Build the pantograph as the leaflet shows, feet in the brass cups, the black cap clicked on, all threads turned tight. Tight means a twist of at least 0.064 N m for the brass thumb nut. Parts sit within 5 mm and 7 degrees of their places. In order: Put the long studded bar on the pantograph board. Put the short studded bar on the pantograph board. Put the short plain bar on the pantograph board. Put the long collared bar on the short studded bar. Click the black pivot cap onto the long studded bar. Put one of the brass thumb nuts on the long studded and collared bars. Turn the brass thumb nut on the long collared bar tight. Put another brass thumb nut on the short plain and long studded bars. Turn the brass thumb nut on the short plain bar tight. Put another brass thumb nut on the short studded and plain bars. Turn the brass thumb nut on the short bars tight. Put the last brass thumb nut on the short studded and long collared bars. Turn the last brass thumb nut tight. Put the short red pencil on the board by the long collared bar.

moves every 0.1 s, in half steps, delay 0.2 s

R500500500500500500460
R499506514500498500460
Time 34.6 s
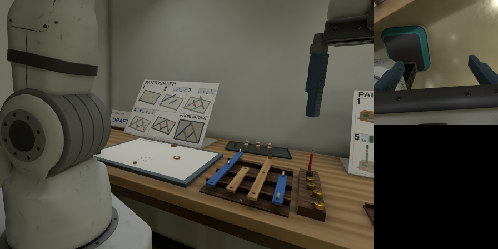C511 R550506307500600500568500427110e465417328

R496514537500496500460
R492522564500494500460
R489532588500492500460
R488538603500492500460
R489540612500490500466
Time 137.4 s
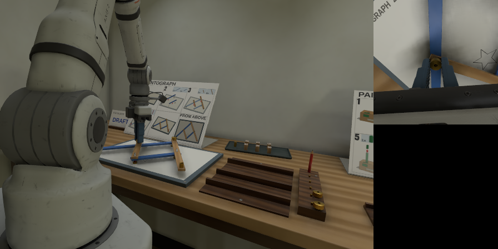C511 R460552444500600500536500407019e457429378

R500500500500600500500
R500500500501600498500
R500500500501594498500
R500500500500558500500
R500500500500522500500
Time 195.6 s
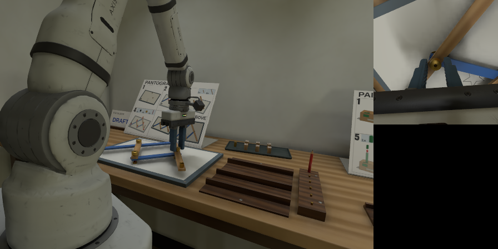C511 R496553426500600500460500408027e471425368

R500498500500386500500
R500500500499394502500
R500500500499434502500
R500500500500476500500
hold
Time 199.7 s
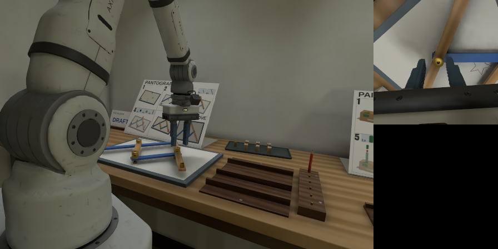C511 R500546425500600500423500436034e471424363

R574486486500392500500
R575492484500390500500
R577496485500390500500
R577498485500390500500
R577498485500392500500
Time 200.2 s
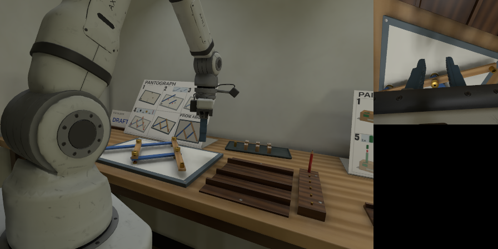C511 R522542420500600500523500403034e479425362

R575496484500392500500
R575496484501390498500
R577498485501390498500
R577498485498390499500
R577498485498390499500
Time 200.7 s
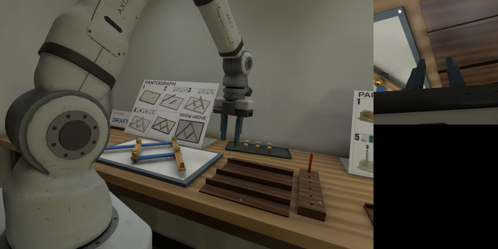C511 R541541417500600501592501460034e489429363

R577496485500392500500
R578496483503392499500
R573500484496396494500
R570500485488406487500
R563502486480422475500
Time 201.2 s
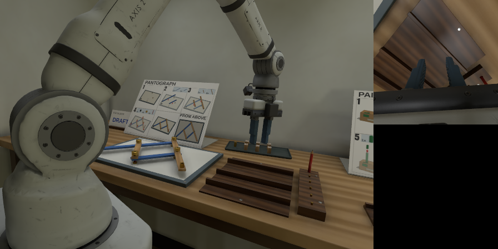C511 R564540412501600499576500565034e500434364

R555506487476446463500
R541506488474464456500
R533506492478476451500
R528506494479484449500
R524508494482488448500
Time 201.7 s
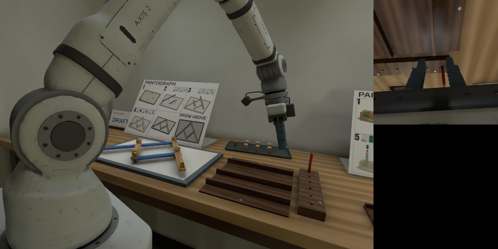C511 R578542408537592485537500593034e498435367

R521510495482490448500
R519508495484494448500
R519506497484496447500
R519508497484498447500
R519508497484498447500
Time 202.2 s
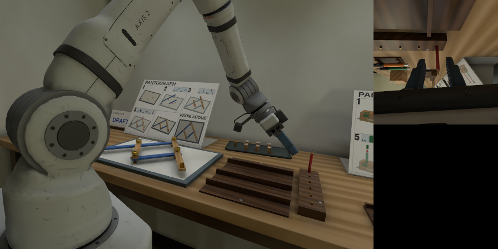C511 R584544407572565476531501595034e498439376

R517506496484500448500
R513504499487500456500
R510504497492500467500
R506502496494500478500
hold
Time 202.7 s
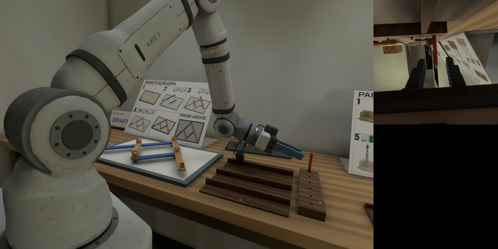C511 R588546406593522471530500595034e504452388

hold
hold
hold
R512502496
R523504492
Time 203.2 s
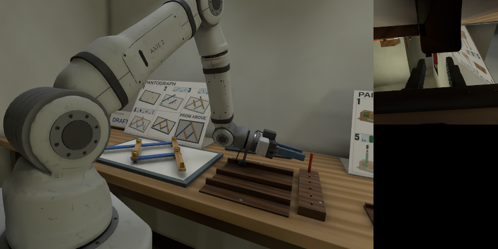C511 R589546406594517471530500595034e505454389

R528506489
R523504492
R513502494
hold
hold
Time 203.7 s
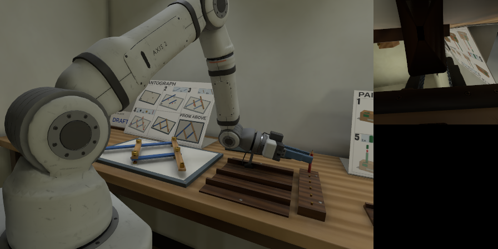C511 R594547404594517470530500595034e509455388

hold
R500500500500500500466
hold
hold
R500498500
hold
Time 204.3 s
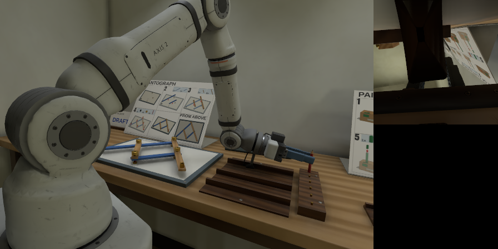C511 R594547404594517470530500595023e509456388

hold
hold
hold
R500488500
R500466500501500503500
R493462497504500512500
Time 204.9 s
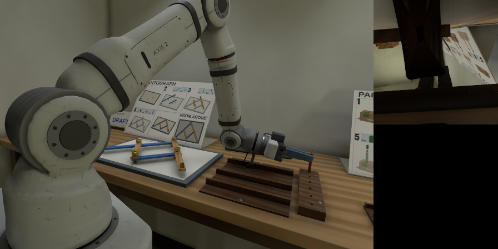C511 R594547404594517470530500595006e508455388

R481478495510502530500
R472496494513504544500
R469504492517506550500
R466506493518506552500
R465506495518506552500
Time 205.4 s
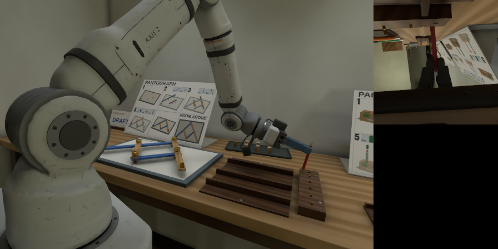C511 R589542402584546471532500595006e500441378

R466508493520504553500
R468512494520504553500
R466514493520506553500
R464518494520508553500
R462522494523506552500
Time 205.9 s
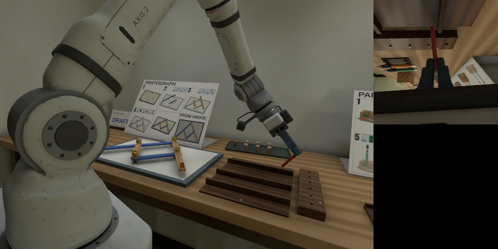C511 R581544401554581479536500593006e497434367

R460528493523506552500
R458536492523508552500
R458542492523508552500
R460544493520508547500
R466540493519506540500
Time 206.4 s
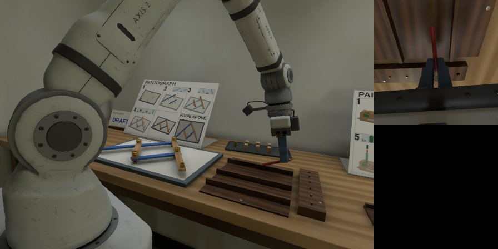C511 R571551399510599496542499591006e505436361

R474536494513504527500
R488528497506502513500
R494518500
R498508499
hold
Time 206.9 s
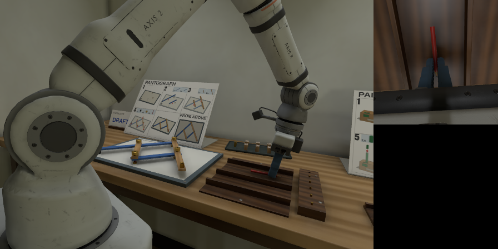C511 R564561398485598508546500589006e512441361

hold
R500500500500500500511
hold
hold
hold
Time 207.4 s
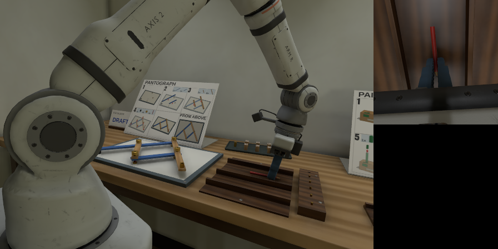C511 R564561398485598508546500589017e513441361

hold
R495500502497500492500
R492500503491500484500
R487498506485500473500
R484496509480500464500
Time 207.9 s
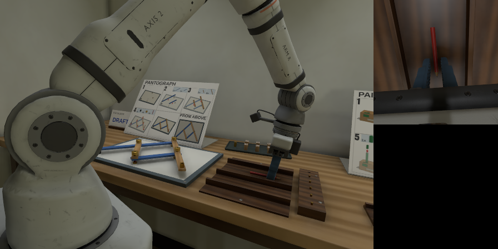C511 R563561399490599505546500589017e510440362

R479496511477500459500
R479496511478500457500
R481496510480500458500
R483496511480500462500
R486500509486500471500
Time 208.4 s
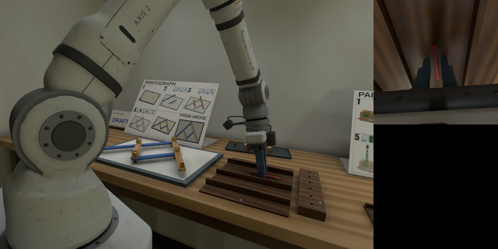C511 R558560401530594484546500589017e497434368

R489502506491500479500
R495500502495500490500
hold
hold
hold
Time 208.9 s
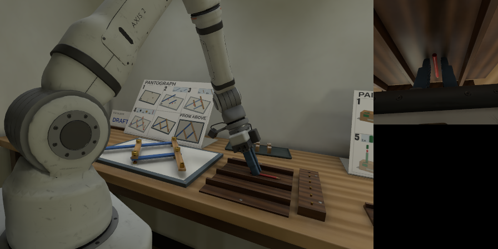C511 R556560403542588479546500589017e493435373

R500500500500500500483
hold
hold
hold
hold
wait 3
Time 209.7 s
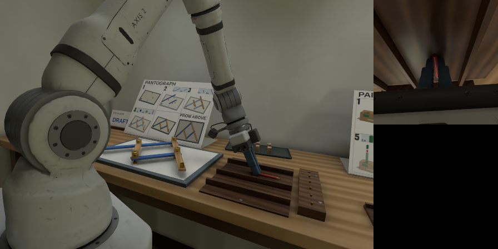C511 R556560403542588479546500589007e493435373

R498488499
R496468499501500503500
R480450496506502513500
R457444496512504529500
R442444494520506538500
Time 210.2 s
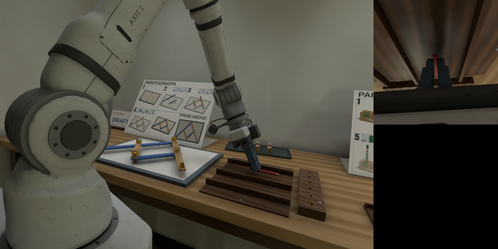C511 R554554403538590480546500589006e490431369

R436444494524506544500
R434448493526506544500
R436454494526506544500
R436464492527506545500
R435470490527506547500
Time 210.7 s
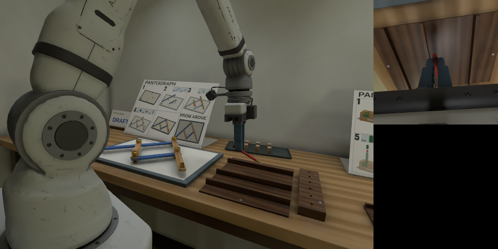C511 R537540401501600500551500586006e482423354

R437476486527506545500
R439480487526506543500
R439484485528506543500
R440484483528504543500
R443488482528504543500
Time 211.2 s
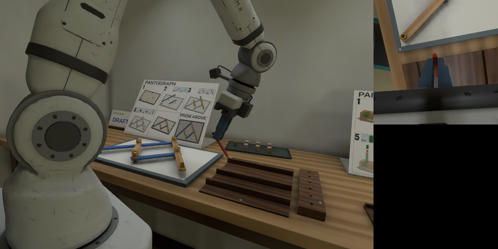C511 R520534397463589525555499583006e481422346

R443490482528506543500
R445494481529506541500
R448496480528506539500
R457502483524504533500
R470510488517502524500
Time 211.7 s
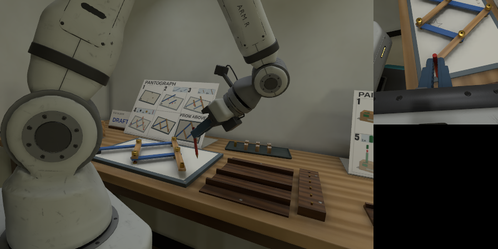C511 R504531392434556550560500580006e489424343

R483510493509500514500
hold
hold
hold
R500506500502500501500
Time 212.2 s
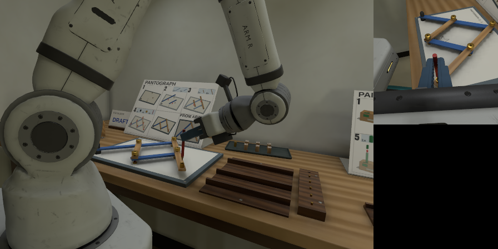C511 R501533391429547553560500580006e496427344

R500512500503500503500
R500516500
R500518500
R500520500
R500522500
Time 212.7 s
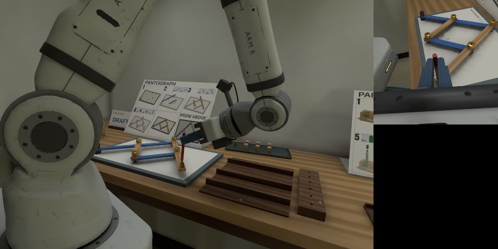C511 R501537391429545554560500580006e500429345

R500520500
R500520500
R500520500
R500516500
R500510500
